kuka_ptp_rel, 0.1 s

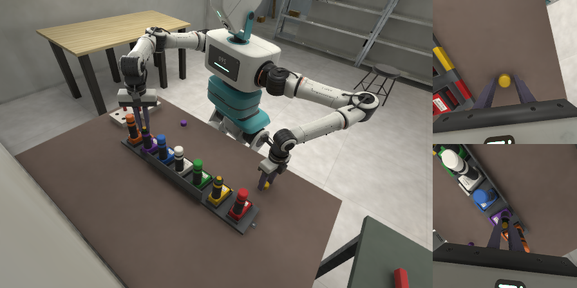R joints 101 -2 -95 51 -77 93 -6, 549 14 165, -1 0 -100, 85 -52 -1, 16. L joints 73 110 -92 131 -98 73 -68, 237 449 19, -1 1 -100, -100 2 1, 50. Torso joints 300. Base. Camera 779 674 747, -50 -51 -70, -77 63 9

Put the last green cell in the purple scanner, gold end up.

R: PTP_REL {A1 0.01, A2 0.05, A3 0.02, A4 0.06, A5 0.01, A6 -0.03, A7 0.02}
R: GRIP(50.5)
L: PTP_REL {A1 -0.03, A2 0.03, A3 0.02, A4 0.02, A5 -0.01, A6 -0.03, A7 -0.25}
L: GRIP(10.5)
